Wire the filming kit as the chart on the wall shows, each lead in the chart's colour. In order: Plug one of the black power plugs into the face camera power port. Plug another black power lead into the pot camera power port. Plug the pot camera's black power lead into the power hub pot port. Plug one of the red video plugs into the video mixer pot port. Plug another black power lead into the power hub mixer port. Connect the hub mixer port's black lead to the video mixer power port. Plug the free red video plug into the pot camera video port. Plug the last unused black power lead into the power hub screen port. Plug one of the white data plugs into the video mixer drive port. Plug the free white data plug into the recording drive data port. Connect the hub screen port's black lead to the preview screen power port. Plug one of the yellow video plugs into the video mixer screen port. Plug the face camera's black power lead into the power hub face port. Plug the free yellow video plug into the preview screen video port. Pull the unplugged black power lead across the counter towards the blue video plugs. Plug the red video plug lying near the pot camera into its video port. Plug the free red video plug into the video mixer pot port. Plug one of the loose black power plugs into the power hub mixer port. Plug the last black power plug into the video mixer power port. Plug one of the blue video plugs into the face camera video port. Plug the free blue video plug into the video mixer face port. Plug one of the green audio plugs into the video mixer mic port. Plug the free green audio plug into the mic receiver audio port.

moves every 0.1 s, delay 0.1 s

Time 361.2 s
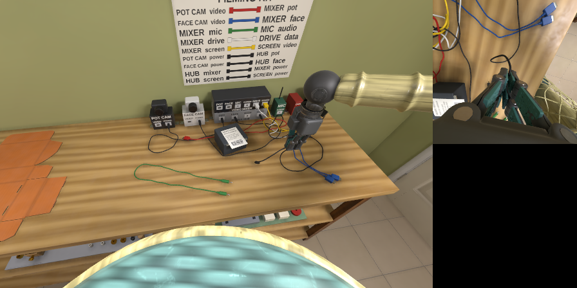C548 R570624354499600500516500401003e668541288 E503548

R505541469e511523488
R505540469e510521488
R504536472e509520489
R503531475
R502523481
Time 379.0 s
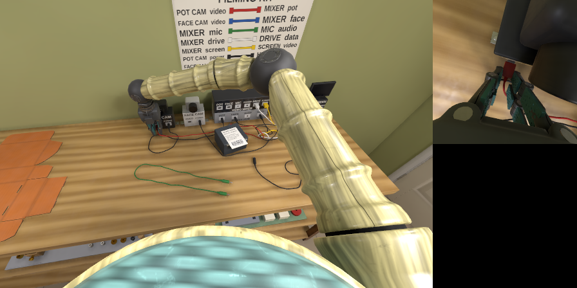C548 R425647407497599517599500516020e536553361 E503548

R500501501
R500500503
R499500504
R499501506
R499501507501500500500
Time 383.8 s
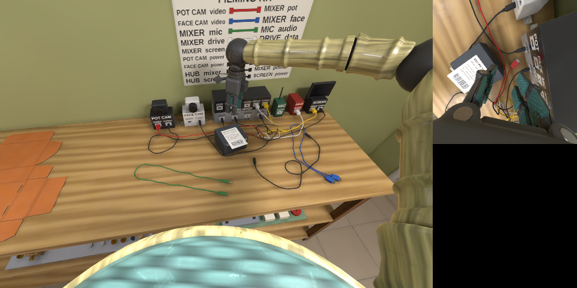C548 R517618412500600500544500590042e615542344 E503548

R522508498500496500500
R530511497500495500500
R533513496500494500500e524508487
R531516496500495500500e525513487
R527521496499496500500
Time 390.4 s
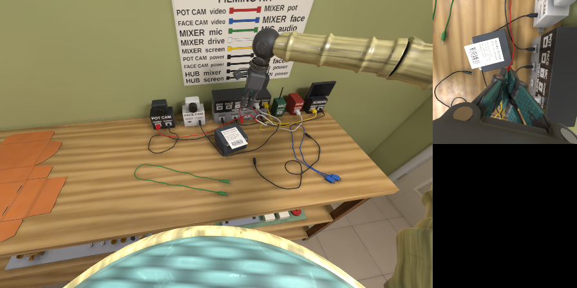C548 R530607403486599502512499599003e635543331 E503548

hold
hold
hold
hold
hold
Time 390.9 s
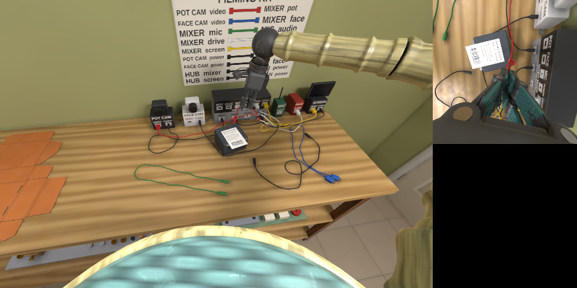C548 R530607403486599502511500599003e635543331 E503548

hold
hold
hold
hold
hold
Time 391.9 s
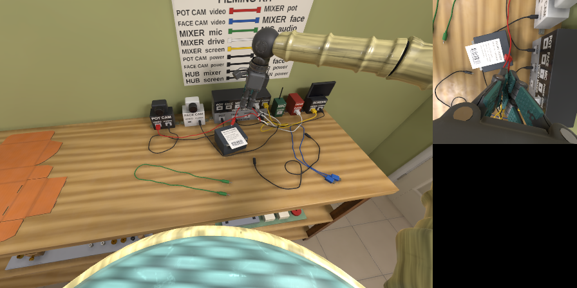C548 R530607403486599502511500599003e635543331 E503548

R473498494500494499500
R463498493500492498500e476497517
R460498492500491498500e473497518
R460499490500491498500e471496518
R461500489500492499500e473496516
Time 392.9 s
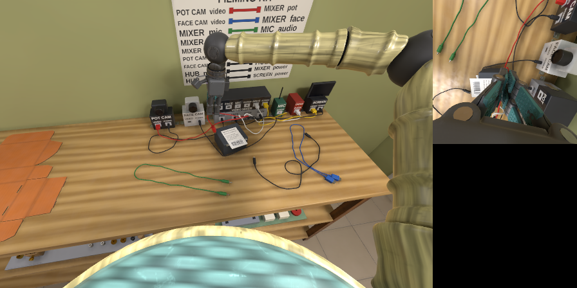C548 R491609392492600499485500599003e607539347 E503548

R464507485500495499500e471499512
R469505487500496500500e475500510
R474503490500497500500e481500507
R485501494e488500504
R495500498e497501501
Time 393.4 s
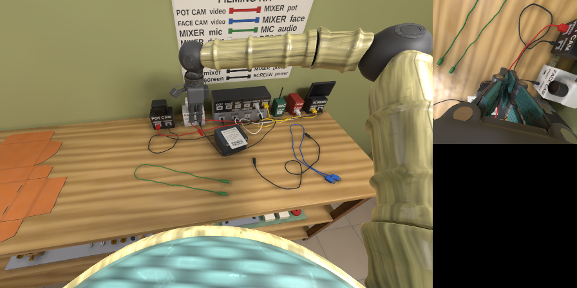C548 R476612386494600498479500598003e595539352 E503548

hold
hold
hold
hold
hold
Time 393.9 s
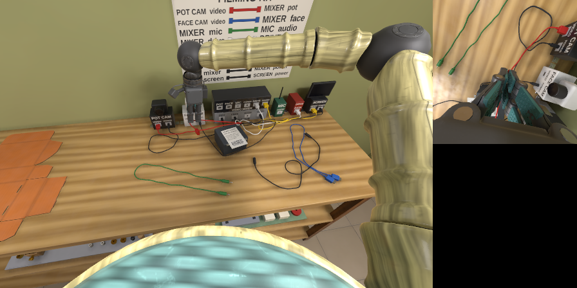C548 R476612386493600498479500598003e595539352 E503548

hold
hold
hold
hold
hold
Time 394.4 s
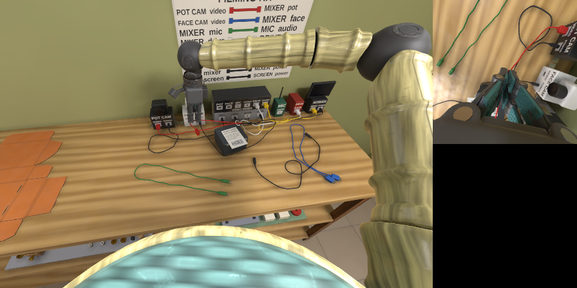C548 R477611386493600498479500598003e595539352 E503548

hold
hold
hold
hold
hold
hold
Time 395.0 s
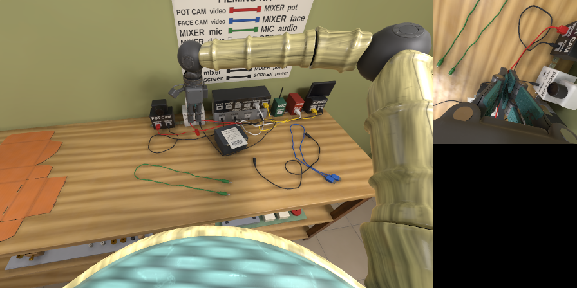C548 R477611386493600498479500598003e595539352 E503548

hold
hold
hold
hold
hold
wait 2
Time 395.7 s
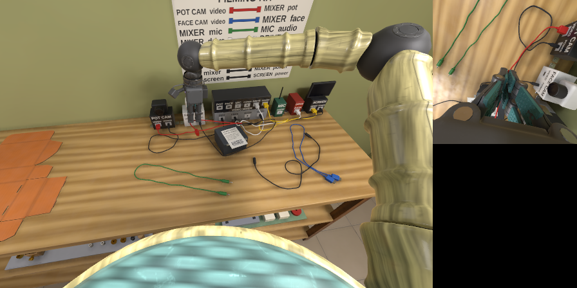C548 R477611386493600498479500598003e595539352 E503548

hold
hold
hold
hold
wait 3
R511494497500496500500
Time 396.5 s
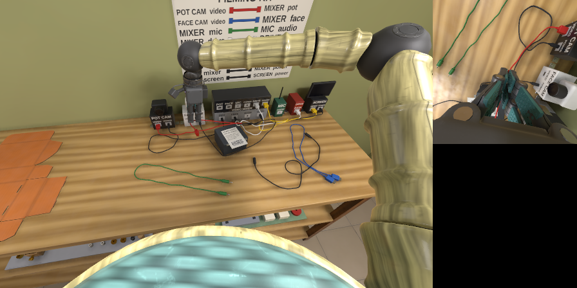C548 R476611386493600498479500598003e595539352 E503548

R524489494500493500500e524498491
R534485492500491501500e532498487
R538484492500489500500e533498485
R538483492499488500500e534499483
R537485492499487499500e533500483
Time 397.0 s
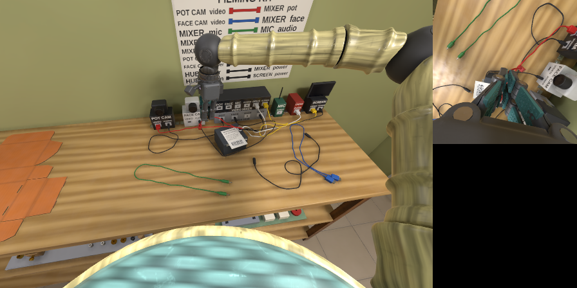C548 R494604382493600498462499592003e612538345 E503548

R539489491499486499500e533501482
R541492489499486500500e534503480
R540496488500485500500e534506479
R540499487500484500500e532508479
R539502487499483499500e532510479
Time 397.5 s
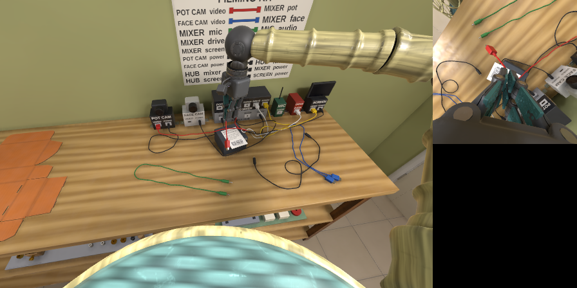C548 R516601377494600496438499578003e631540333 E503548

R540504486499482499500e532510477
R540505486499482499500e531511476
R539506486500482500500e530512475
R538509485500482500500e529512474
R537513485499482500500e526514475
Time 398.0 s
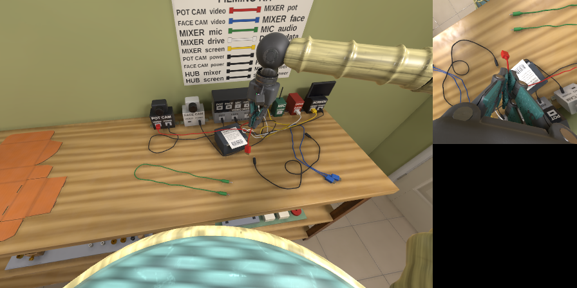C548 R538604369496600495415499553003e648547319 E503548

R534519485499482499500e525516476
R530524485500483499500e523517477
R526528485500484500500e518518480
R523531486500484500500e517519481
R520533490500486500500e514518484
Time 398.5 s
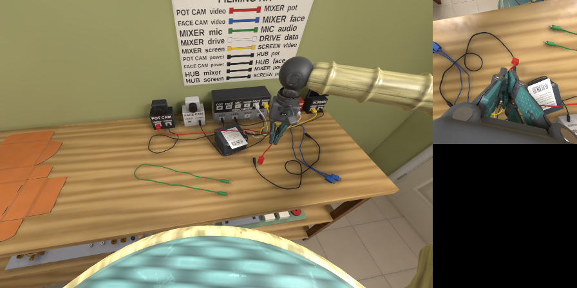C548 R554618361498600493403499523003e661556307 E503548

R518536495500488500500e510518488
R513536507500492499500e503515498
R508535517e496513507
R504535523500499500500e495513510
R503532526e494513511
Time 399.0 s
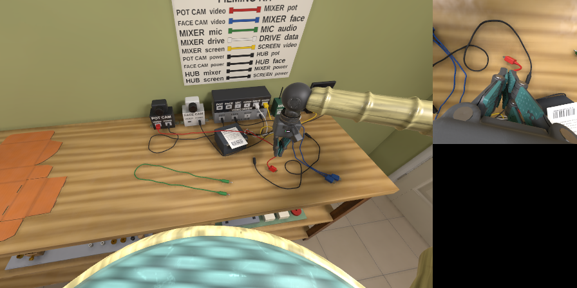C548 R561638366499600492401500510003e662565307 E503548

R504530526e491511513
R504528526e492511512
R502520522e493509510
R501514515
R500507507
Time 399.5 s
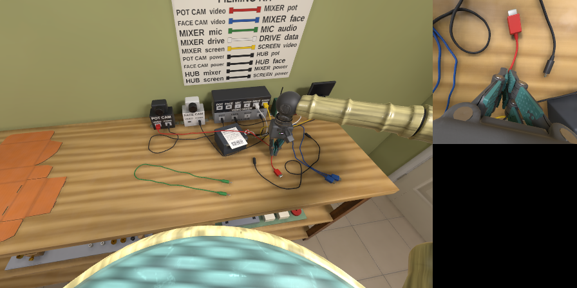C548 R562650378499600492401500510003e658570312 E503548

hold
hold
R500499500500500499500
hold
hold
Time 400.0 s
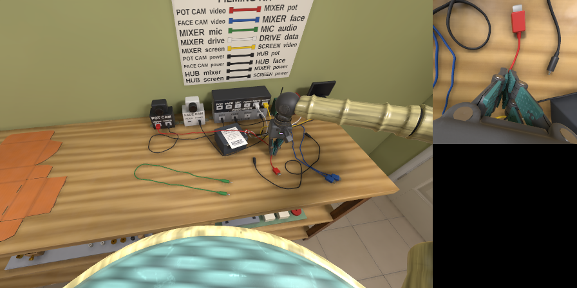C548 R562651379500600493400500510003e658570313 E503548

hold
hold
R499500500500500500539
hold
hold
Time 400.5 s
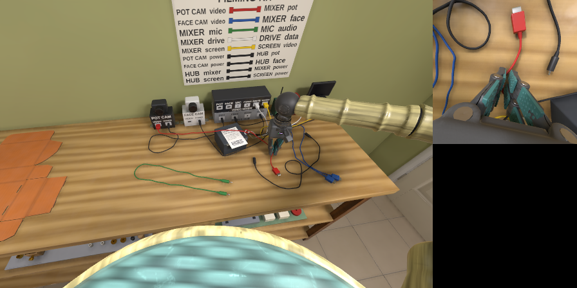C548 R562651379500600493400500510030e658570313 E503548

R500500500
R500498500
R499487500
R497475499
R495468495500497500500e503489496
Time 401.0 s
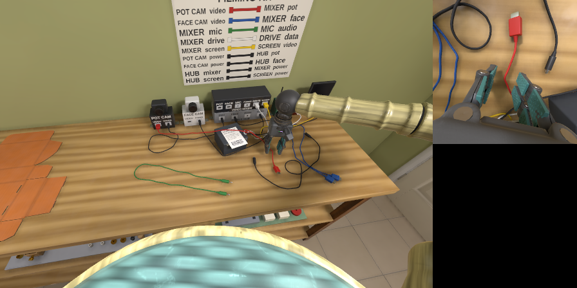C548 R562645379499600493401500510043e658567312 E503548

R494467488500493500500e503490495
R494475478501486500500e506491491
R494486469501479500500e506494490
R493492464501476500500e507497489
R493494465501477500500e509499488
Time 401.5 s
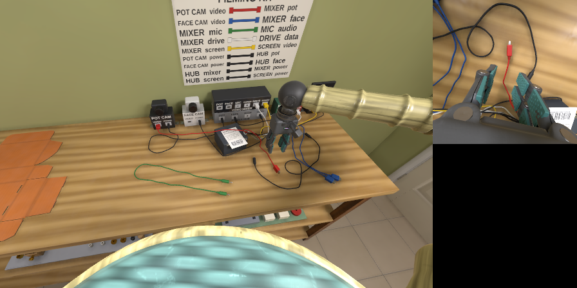C548 R559634366501600495402500481042e661563308 E503548

R493496470501480500500e505500492
R495497477500485500500
R498498488499491500500
R499499496
hold
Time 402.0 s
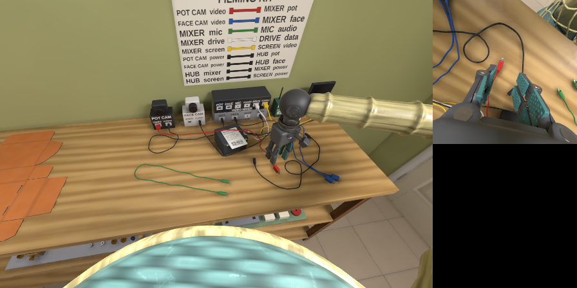C548 R557633356502600497409501458043e663563305 E503548

hold
R505507504500501501515
R511515508500502501500
R514520511500503500500
R514522511500503500500e504511495
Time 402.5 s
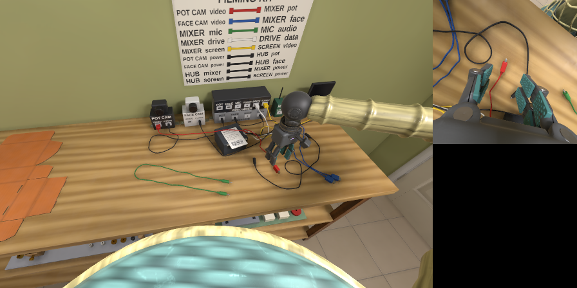C548 R561639359501600496408500461058e664565303 E503548

R511524508e502513497
R507523505501501500500e503511497
R503520502
R501515501
R499508500
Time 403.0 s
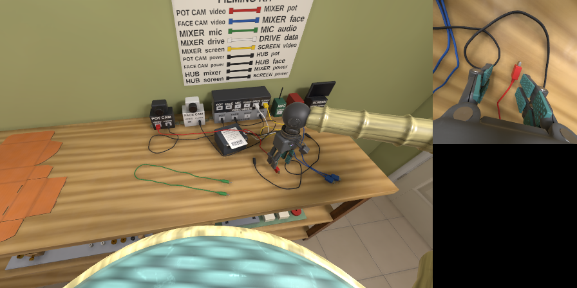C548 R565650362501600497407500463058e665570302 E503548

hold
hold
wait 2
R500499500500500500472
hold
hold
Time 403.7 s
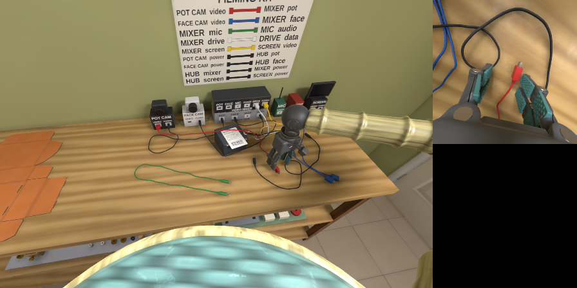C548 R565650362501600497407500462053e665570302 E503548

hold
hold
hold
hold
hold
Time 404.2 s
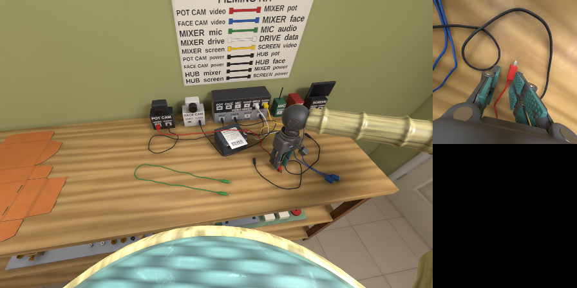C548 R565650362501600497407500463029e665570302 E503548

hold
hold
R496501499500500499471
R494501498
R495501498
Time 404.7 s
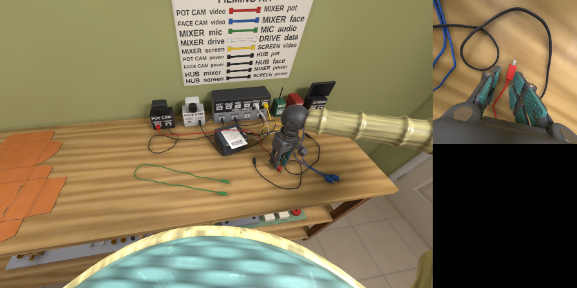C548 R563651361502600497407500462013e664570303 E503548

R497500498
hold
hold
hold
R500498500498500504500
R500496500497500509500
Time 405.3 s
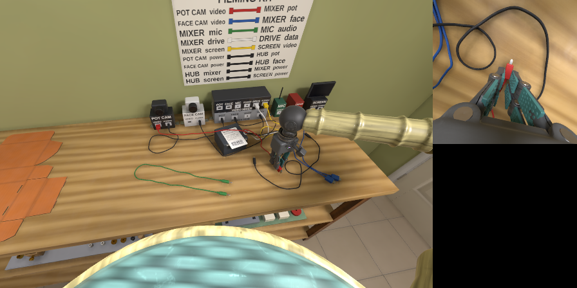C548 R563651361501600496407500462012e665570303 E503548

R500496500495500513500
R500498499494500515500e511511482
R500499500494500516500
R500500500494500516500
R500500500493500517500
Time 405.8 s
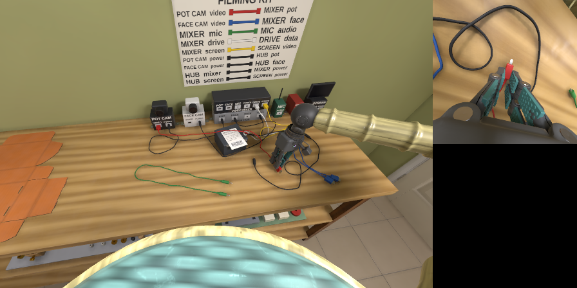C548 R563651361476596486411473464012e670576294 E503548

R499501500493501517500
R500502500493501517500
R500502500494500516500
R499502500495500514500e504513491
R499503500495500512500
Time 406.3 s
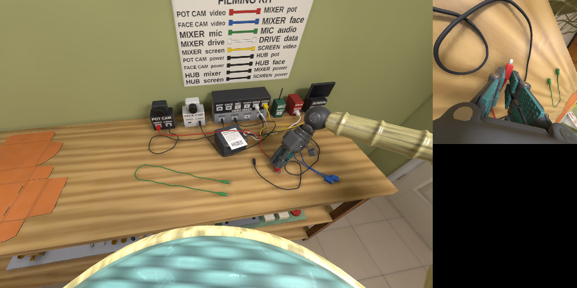C548 R563651361449582475424443469012e673581288 E503548

R499503500496500510500
R499501500497500507500
R499501499499500504500
hold
hold
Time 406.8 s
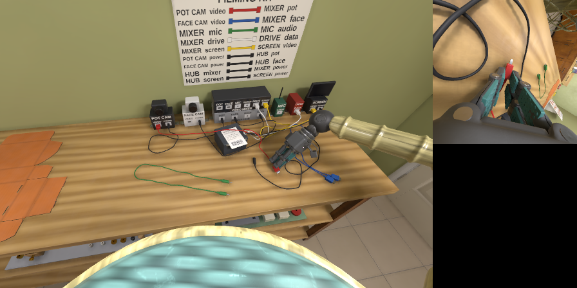C548 R563651361438573471432432472012e673583286 E503548

hold
R500500500500500500510
R499500500500500500507
hold
hold
